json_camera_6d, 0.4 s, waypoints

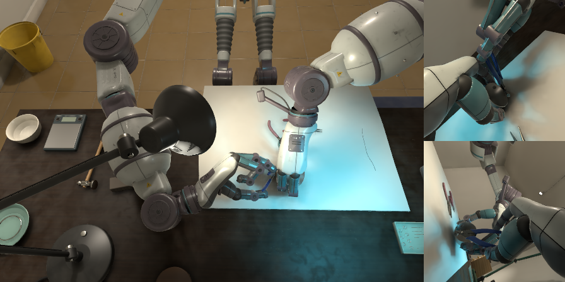R 128 96 665, 95 23 23, 28 -94 -19, 27, tips 22 25 153, 22 91 155, 9 55 80. L 202 88 746, 16 50 85, 17 -86 48, 54, tips 22 -20 153, 30 -94 154, 6 -95 154. Camera 741, -5 -50 -87
{"right": {"position": [0.128, 0.096, 0.665], "rotation": [-0.168, -0.245, 0.955, 0.276, -0.942, -0.193], "gripper": 0.027, "thumb": [0.022, 0.025, 0.153], "index": [0.022, 0.091, 0.155], "middle": [0.009, 0.055, 0.080]}, "left": {"position": [0.202, 0.088, 0.746], "rotation": [-0.972, -0.068, 0.225, 0.172, -0.861, 0.479], "gripper": 0.054, "thumb": [0.022, -0.020, 0.153], "index": [0.030, -0.094, 0.154], "middle": [0.006, -0.095, 0.154]}}

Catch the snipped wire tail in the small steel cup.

{"right": {"position": [0.129, 0.096, 0.665], "rotation": [-0.167, -0.246, 0.955, 0.277, -0.941, -0.194], "gripper": 0.013, "thumb": [0.022, 0.032, 0.152], "index": [0.022, 0.084, 0.154], "middle": [0.009, 0.055, 0.080]}, "left": {"position": [0.201, 0.086, 0.746], "rotation": [-0.983, -0.003, 0.182, 0.093, -0.868, 0.488], "gripper": 0.039, "thumb": [0.022, -0.029, 0.152], "index": [0.030, -0.086, 0.153], "middle": [0.006, -0.093, 0.153]}}
